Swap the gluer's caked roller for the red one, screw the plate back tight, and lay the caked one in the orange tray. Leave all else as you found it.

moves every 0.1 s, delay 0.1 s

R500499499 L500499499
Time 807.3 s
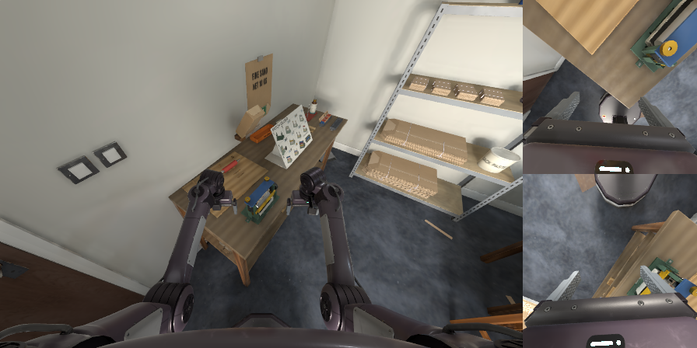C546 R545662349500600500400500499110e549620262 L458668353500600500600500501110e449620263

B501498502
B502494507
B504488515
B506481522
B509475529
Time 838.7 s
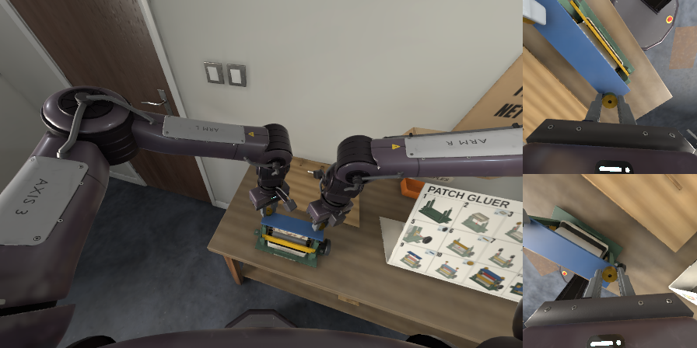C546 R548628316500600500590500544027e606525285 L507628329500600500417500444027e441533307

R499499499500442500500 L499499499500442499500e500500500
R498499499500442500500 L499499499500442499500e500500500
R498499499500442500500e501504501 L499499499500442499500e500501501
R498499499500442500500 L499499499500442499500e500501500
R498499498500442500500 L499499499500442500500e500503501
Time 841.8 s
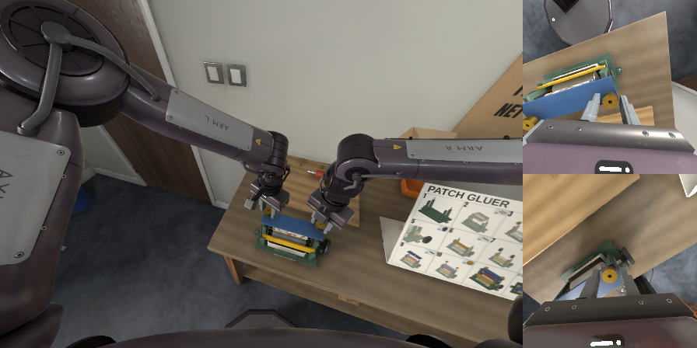C546 R548627316500600500558500419037e609532286 L507627329500600500431500573036e453511297

R499499499500558500500 L499499499500558500500e500502501
R500499498500558500500e498496501 L499499499500558500500e500502502
R499499499500558500500 L499499499500558500500e501501501
R499499499500558500500 L499500498500558500500e502501500
R499499499500558500463e500504502 L499500498500558500464e501502501
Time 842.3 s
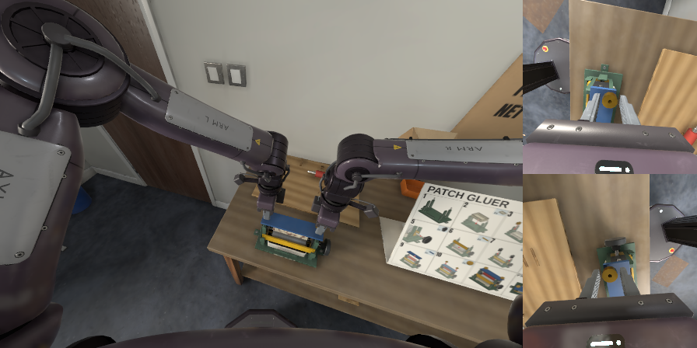C546 R548627316500600500453500412037e610533286 L507627329500600500534500594036e453511297

R499499499500558500500e496496502 L499499499500558500500
R499499499500554500500e497494501 L499499500500554500500
R500499498500533500500 L499499499500533500500
R499499499500507500500 L499499499500507500500
R499499499500477500500 L499499499500477500500e492510508
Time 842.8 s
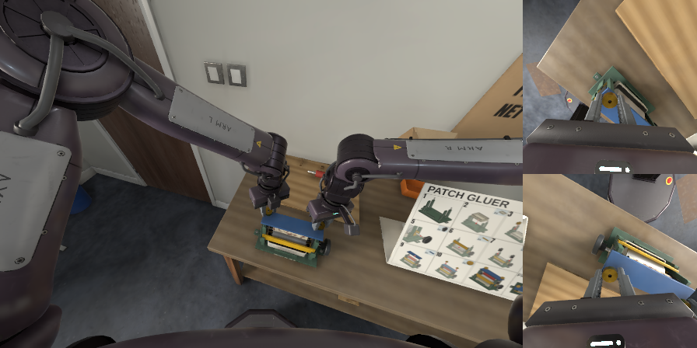C546 R548627316500600500403500476027e610532286 L507628329500600500593500537027e457508295

R499499499500453500500 L499499499500453500500e481521516
R499499499500444500500 L499499499500444500500
R499499499500442500500 L499499499500442500500
R499499499500442500500e495494502 L499499499500442500500
R499499499500442500500 L499499499500442499500
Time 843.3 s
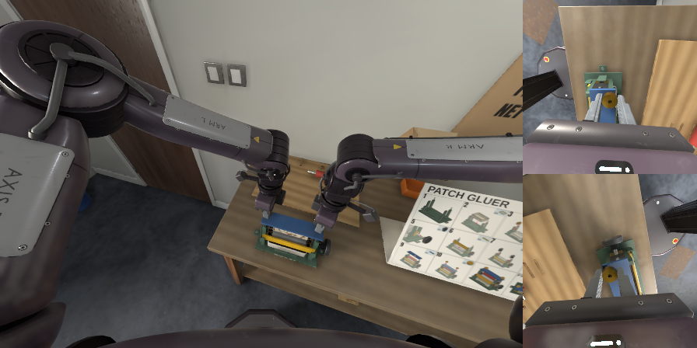C546 R548627316500600500460500408027e609531286 L507627329500600500528500596027e449516301

R499499499500442500500 L499499499500442499500
R499499499500442500500 L499499499500442500500
R499499499500442500500 L499499499500442500500
R499499499500442500500e496492501 L499499498500442499500
R499499499500442500500 L499499498500442499500e496510503
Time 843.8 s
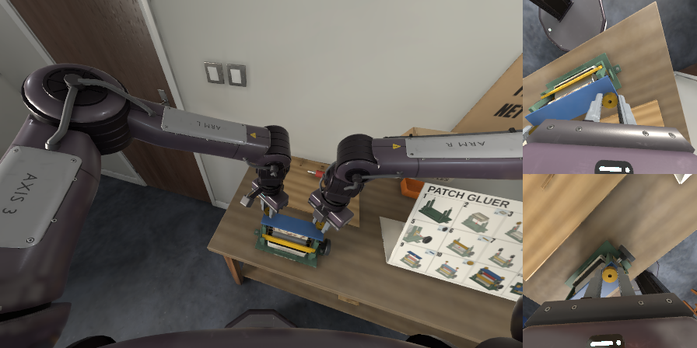C546 R548627316500600500564500423027e608528286 L507627329500600500426500567027e443526305

R499499499500442500500 L499499498500442500500
R499499499500442500500 L499499498500442500500
R499499499500442500500e499500501 L499499498500442499500e497511503
R499499499500442500500e502506501 L499499498499442499500e501499501
R499499499500442500500 L499499498500442499500
